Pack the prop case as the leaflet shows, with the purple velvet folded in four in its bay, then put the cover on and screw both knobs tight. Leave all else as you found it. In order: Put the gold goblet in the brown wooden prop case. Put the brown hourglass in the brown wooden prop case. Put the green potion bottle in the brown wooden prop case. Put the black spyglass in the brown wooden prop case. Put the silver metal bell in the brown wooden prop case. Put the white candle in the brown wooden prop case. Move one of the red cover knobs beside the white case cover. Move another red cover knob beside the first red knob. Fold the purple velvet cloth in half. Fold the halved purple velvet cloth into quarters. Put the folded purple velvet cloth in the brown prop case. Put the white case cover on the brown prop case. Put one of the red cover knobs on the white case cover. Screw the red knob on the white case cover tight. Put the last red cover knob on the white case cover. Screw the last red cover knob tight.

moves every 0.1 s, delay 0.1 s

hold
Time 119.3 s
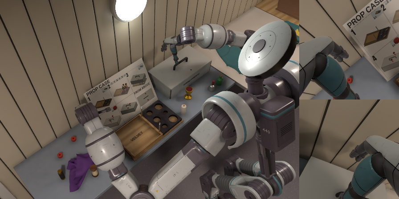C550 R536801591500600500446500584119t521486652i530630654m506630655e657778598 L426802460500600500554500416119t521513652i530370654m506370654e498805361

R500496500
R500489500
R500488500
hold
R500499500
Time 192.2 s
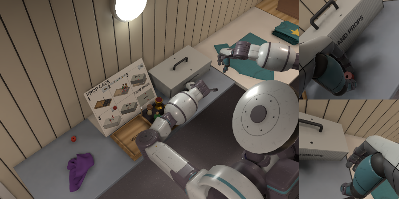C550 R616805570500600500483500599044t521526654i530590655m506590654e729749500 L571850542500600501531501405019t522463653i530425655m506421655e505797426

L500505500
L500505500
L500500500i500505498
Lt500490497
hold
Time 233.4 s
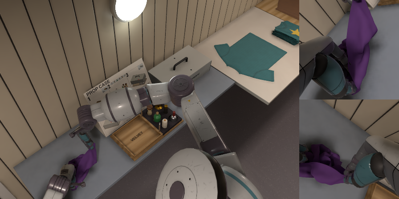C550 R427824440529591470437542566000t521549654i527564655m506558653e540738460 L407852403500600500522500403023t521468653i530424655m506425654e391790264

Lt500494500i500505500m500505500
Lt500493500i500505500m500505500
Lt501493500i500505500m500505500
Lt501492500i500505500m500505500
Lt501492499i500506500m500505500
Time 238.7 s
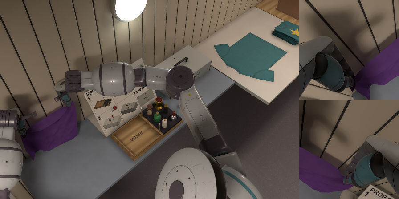C550 R402777474501600498431502572000t521548654i527564655m506558653e536719455 L359777432502600498555498417000t518456653i526438654m506440654e386755302

L500501500500500501500
R500500500 L500501500
hold
hold
hold
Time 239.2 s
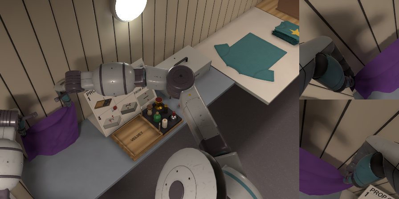C550 R402777474501600499431502572000t521548654i527564655m506558653e536719455 L359777432501600498555498417000t518456653i526438654m506440654e386755302

hold
R501500501
R502500502 L498500498
R503500503 L497500497
R503500503 L496500497
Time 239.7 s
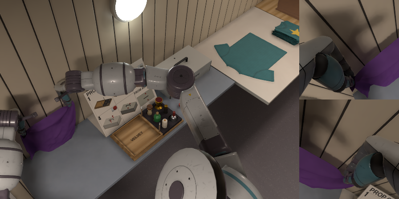C550 R403776474501600499431502572000t521548654i527564655m506558653e536719455 L358777432501600498555498417000t518456653i526438654m506440654e386755302

R503500503 L497500497
R504500503 L497500497
R504500503 L497500497
R500500500 L500500500
hold
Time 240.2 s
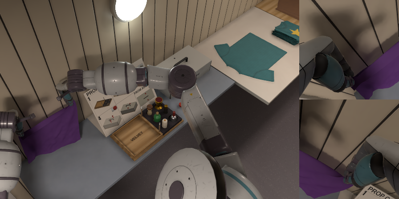C550 R404776475501600499431502572000t521548654i527564655m506558653e538719456 L357777430501600499555498417000t518456653i526438654m506440654e386755300

L501500501
hold
hold
hold
hold
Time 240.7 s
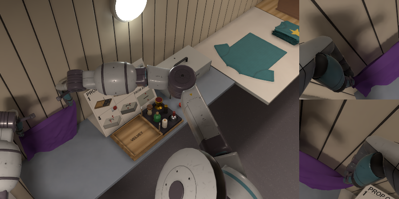C550 R404777475501600499431502572000t521548654i527564655m506558653e538719456 L357777431501600498555498417000t518456653i526438654m506440654e386755301

hold
hold
hold
R507517490 L508517491
R515533481 L516534481
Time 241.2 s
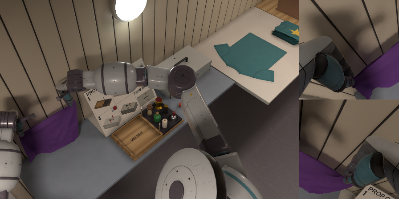C550 R404777475501600499431502572000t521548654i527564655m506558653e538719456 L357777431501600498555498417000t518456653i526438654m506440654e386755301

R520542477e516513509 L520543476
R520539477e515509507 L520539477
R521538476e515511507 L521539477500500499500
R523541476e513514507 L522542476
R521537478 L521537477
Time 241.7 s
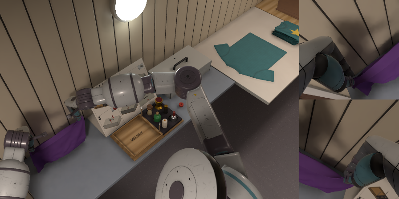C550 R414797464501600499431501572000t521548654i527564655m506558653e546726460 L367797419500600499556499417000t518456653i526438654m506440654e385767285

R522540477 L522540477
R522539477e510515505 L522539477e502513473
R522538477e509514504 L522539477e502511473
R522538477e509515504 L522538477
R522540476e508519504 L522540477
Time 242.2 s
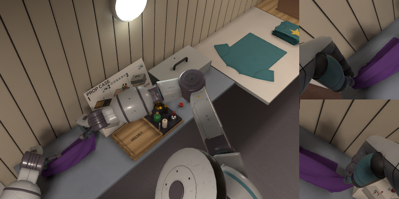C550 R425817451500600499431501572000t521548654i527564655m506558653e552733463 L379817407500600499556499417000t518456653i526438654m506440654e386774270

R522538477499500499500e506519503 L521538477
R523540477e504520502 L522539477
R521535477e505518502 L521536477
R522532476e503518501 L521532477
R522526477e504515501 L521526477
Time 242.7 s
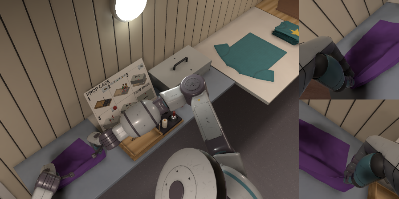C550 R438837439501600498431502572000t521548654i527564655m506558653e556744465 L391838395501600499556499417000t518456653i526438654m506440654e389781258

R520519478 L521520478
R519517480 L519517480
R516517483 L516516483
R509510491 L509510490
R503504497
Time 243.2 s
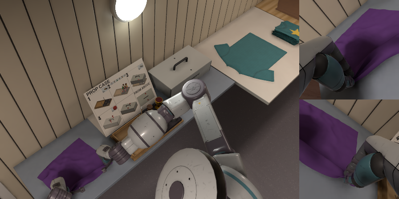C550 R448849428501600499431502572000t521548654i527564655m506558653e558751466 L402849383501600499556499417000t518456653i526438654m506440654e392785248

R500500500
hold
hold
hold
hold
R502500498t503527490i501482493m501496498e498498499 L502500498t506476492i503517494m500506497
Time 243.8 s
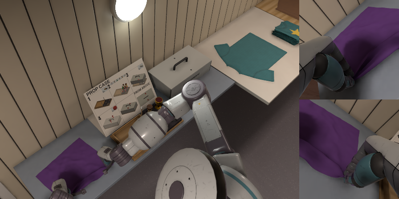C550 R449850427501600498431502572000t521548654i527564655m506558653e559752466 L403850383501600499555498417000t518456653i526438654m506440654e392785248

R503500496t502513494i502497498m500506500e500498500 L503500497t505488495i503506497m499496499
R504500496t501494498i503511500m500514501e501500500 L504500496t503503499i502486501m499482501
R504501496t500485499i503512499m500520501e500500500 L504501495t502512500i501480501m500483500
R504500496t500483500i502519499m500517501 L504500495t502515501i501479501m500483500
R504500496t500487500i501514499m500513501 L504500496t500511501i501488499m500490500
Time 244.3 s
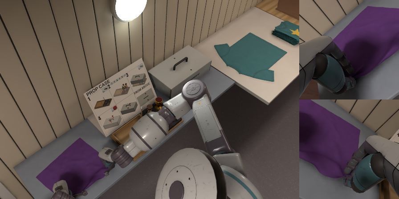C550 R451850425501600498431502572013t521540653i529573655m506574654e559752466 L404850381501600499555498417016t521461653i529424655m506425654e392785247

R504500496t500496500i501508500 L504500496t500503500i500496499
R504500496i500501500 L504500496
R502500497
hold
hold
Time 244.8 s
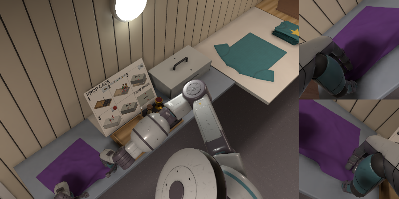C550 R452850423501600498431502572030t521532653i530583654m506583655e560752466 L406850379501600499556498417030t522467653i530416655m506417654e393785245

hold
R500486501t500497500i500503500m500503500 L500486500t500504500i500497500m500497500
R500471501t500494500i500507500m500507500e505482501 L499471500t500507500i500494500m500493500
R500461505501498500500t500490500i500510500m500510500e509474501 L495461500t500510500i500491500m500490500
R500458510501496500500t500489500i500511500m500511500e515474501 L491458501500499500500t500511500i500489500m500489500
R499453516500495500500t500488500i500511500m500511500e521471501 L485453502500498500500t500512500i500489500m500489500
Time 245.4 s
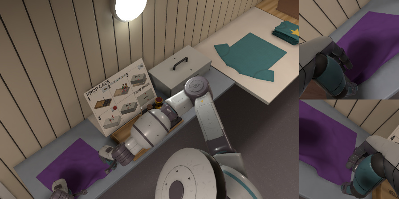C550 R452840424501600499430502571042t521527653i530589655m506590655e562746466 L405840379501600499555498417042t522473653i530411655m505410654e392781245

R498451519499494500500t500490500i500509500m500509500e523469500 L481451503t500510500i500491500m500491500
R498449521499493500500e525471499 L479448503500498500500
R498452519500493500500e522474498 L481452503e495480504
R499469512500496500500 L488470502i500499500
R499489505 L495489501
